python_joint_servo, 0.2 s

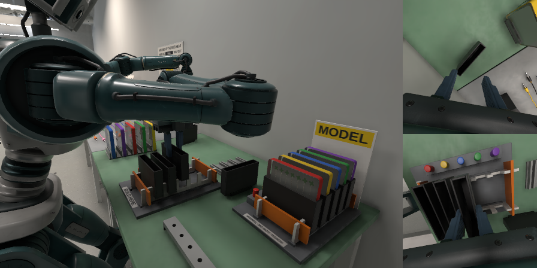R joints 86 40 -83 133 -90 96 1, 308 -116 127, 0 0 -100, 100 2 0, 24. L joints 106 37 -99 70 -78 95 -108, 563 259 214, 0 0 -100, -65 76 0, 50. Torso joints 348. Base. Camera 54 -651 358, 53 80 -28, 84 -55 1
right.servo_j([1.496, 0.706, -1.447, 2.316, -1.565, 1.668, 0.020])
right.gripper.move(0.024)
left.servo_j([1.847, 0.654, -1.725, 1.223, -1.368, 1.657, -1.878])
left.gripper.move(0.050)
torso.move(0.348)
base.move(0.000, 0.000, 0.000)

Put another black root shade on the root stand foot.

right.servo_j([1.475, 0.707, -1.466, 2.317, -1.599, 1.655, 0.018])
right.gripper.move(0.000)
